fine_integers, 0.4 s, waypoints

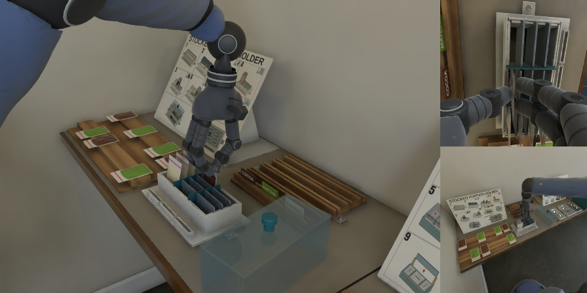R 727 -147 87, -15 0 -99, -99 -4 15, 3, tips 0 -13 175, 15 11 177, -15 12 177. Base. Camera 343 -853 518, 45 78 -44, 86 -50 -1
72677,-14675,8691,21836,-21059,-1658,258,0,-1331,17549,1517,1145,17666,-1517,1210,17658,0,0,0

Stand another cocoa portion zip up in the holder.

72741,-14635,8949,21835,-21059,-1659,884,0,-1707,17641,1517,1540,17766,-1517,1508,17759,2,-7,-1
